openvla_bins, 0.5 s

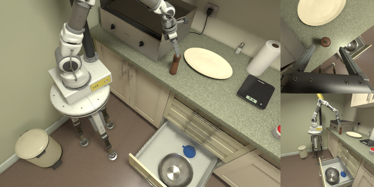R 198 -247 949, 34 50 80, 14 82 -56, 80. Camera 1560, 4 -57 -82

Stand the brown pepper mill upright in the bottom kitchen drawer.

147 161 187 127 126 124 255
